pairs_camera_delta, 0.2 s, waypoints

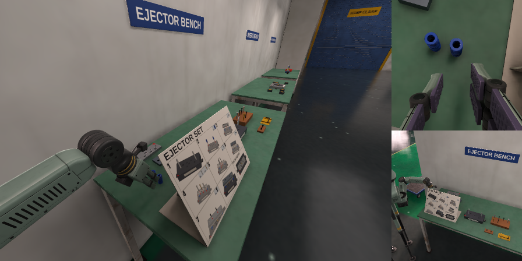R -170 178 532, 17 56 81, 93 18 -32, 33. Base. Camera 495, 0 -87 -49

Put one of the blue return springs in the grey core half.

position x=+12 y=-15 z=+27 rotation rx=+0.5 ry=+5.7 rz=+3.2 grip=-5
